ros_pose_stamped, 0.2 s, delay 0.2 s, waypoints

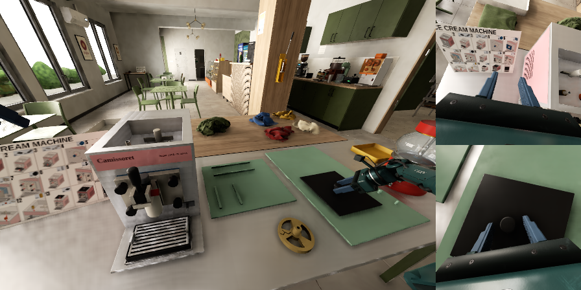R 469 -653 38, 49 30 -82, 52 -85 0, 61. L 512 380 413, 64 0 -77, 0 -100 0, 45. Base. Camera 118 -19 532, 85 -18 -50, -20 -98 0
right_pose: {position: {x: 0.4688, y: -0.6534, z: 0.0381}, orientation: {x: -0.918, y: -0.259, z: -0.289, w: 0.083}}
right_gripper: {position: 0.0607}
left_pose: {position: {x: 0.5123, y: 0.3800, z: 0.4133}, orientation: {x: -0.940, y: 0.001, z: -0.341, w: 0.000}}
left_gripper: {position: 0.0447}
base: {forward: 0.0000, left: 0.0000, turn_left: 0.000}

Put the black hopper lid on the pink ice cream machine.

right_pose: {position: {x: 0.4688, y: -0.6536, z: 0.0382}, orientation: {x: -0.919, y: -0.256, z: -0.288, w: 0.081}}
right_gripper: {position: 0.0109}
left_pose: {position: {x: 0.5121, y: 0.3794, z: 0.4133}, orientation: {x: -0.940, y: 0.000, z: -0.342, w: 0.001}}
base: {forward: 0.0000, left: -0.0001, turn_left: 0.000}
